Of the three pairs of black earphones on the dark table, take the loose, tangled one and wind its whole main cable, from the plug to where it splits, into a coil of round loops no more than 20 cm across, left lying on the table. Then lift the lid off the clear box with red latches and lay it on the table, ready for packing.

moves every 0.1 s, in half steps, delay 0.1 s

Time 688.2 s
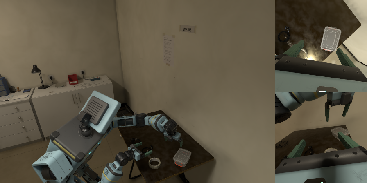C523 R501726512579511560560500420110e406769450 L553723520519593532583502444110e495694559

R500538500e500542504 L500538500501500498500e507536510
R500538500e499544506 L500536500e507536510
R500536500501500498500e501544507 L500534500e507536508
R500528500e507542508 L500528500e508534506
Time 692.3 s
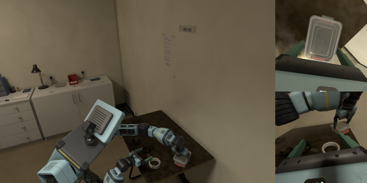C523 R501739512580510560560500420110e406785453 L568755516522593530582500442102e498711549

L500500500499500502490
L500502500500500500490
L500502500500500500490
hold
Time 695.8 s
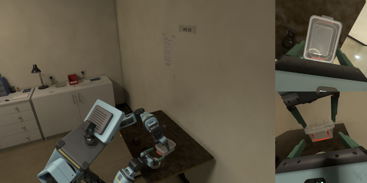C523 R524741513580510559559500420110e423773445 L533731521530593522560499420101e492694580

R538500526e532464506
R532500526e530464503
R525500518e521472503
R514500509e511486505
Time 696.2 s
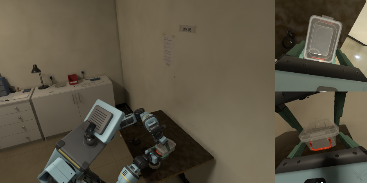C523 R532741519580510559559500420110e430765445 L533731521530593522560499420101e492694580

hold
R500500500
hold
R500500500500500500460
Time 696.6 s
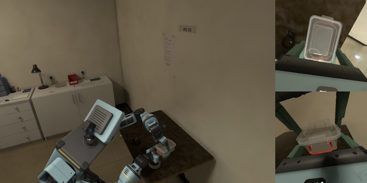C523 R534741520580510559559500420110e431764446 L533732521530593522560499420101e492694580

R500500500500500500460
R500500500500500500460
R500500500500500500460
R500500500500500500490
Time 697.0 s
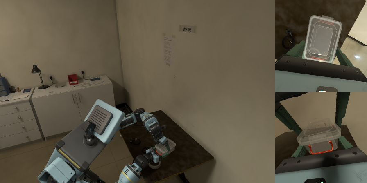C523 R534741520580510559559500420089e431764446 L533731521530593522560499420102e492694580

R501500498500500500490
R501500498500500500490
hold
hold
R500500500
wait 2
L500494500
L500486500
L500482500
L500480500
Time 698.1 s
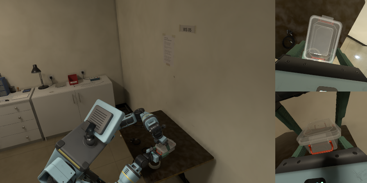C523 R534740520580510559559500420089e432764446 L533730521530593522560500420102e492694580

L500478500
L499484497
L501486498
L500486500
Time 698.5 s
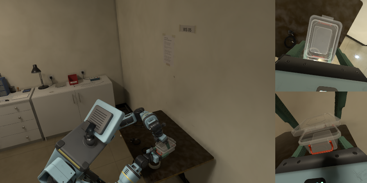C523 R534741520580510559559500420089e431764446 L533726521530593522560499420101e492692579

hold
hold
hold
hold
L502492521
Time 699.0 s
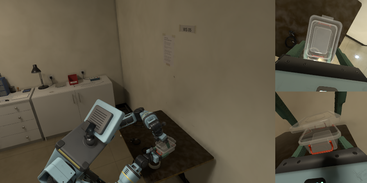C523 R534741520580510559559500420089e431764446 L533725521530593522560499420101e492692579

L506486545
L508488568500502500500
L508494583
L509498595500504500500
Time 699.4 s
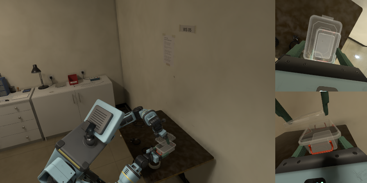C523 R534741520580510559559500420089e431764446 L535723532530593522559499419101e490692586

L509500599e463510575
L510500597500504500500
L510502597502504501500
L510506597502504501500
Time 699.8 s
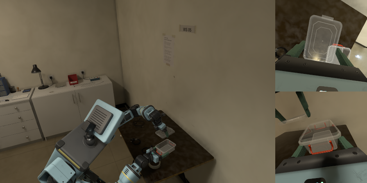C523 R534741520580510559559500420089e431764446 L536723553531593521557499418101e482695601

L509514595500504500500
L507538580
L507564567502502501500
L506576558502502501500
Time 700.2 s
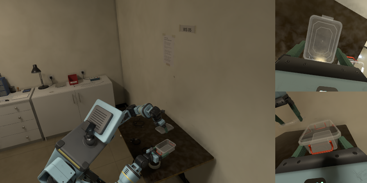C523 R534741520580510559559500420089e431764446 L538729571531593520555500416101e474701614

L504578554
L502576549501502498500
L504570539
L503566523500502500500
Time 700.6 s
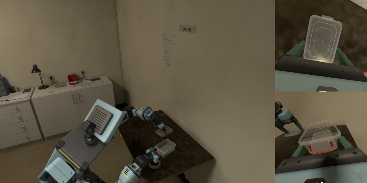C523 R534741520580510559559500420089e431764446 L539746583531593520553500415101e466708621

L501562512
L500556504
L499548502
L500538500
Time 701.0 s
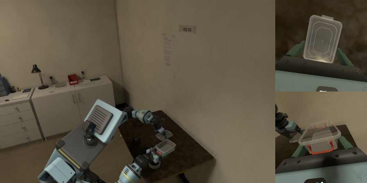C523 R534741520580510559559500420089e431764446 L539759585531593520553500415101e464711623

L500530500
L500516500
hold
hold
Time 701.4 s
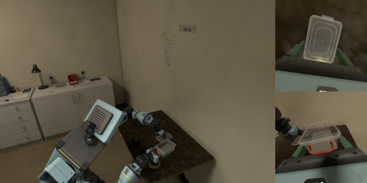C523 R534741520580510559559500420089e431764446 L539764585531593520553500415101e464713623

L500500500500500500506
L500502500
L500506500
L500508500
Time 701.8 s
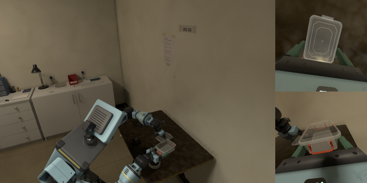C523 R534741520580510559559500420089e431764446 L539765585531593520553500415102e464713623

L500506500
L500506500
L500506500
L500506500
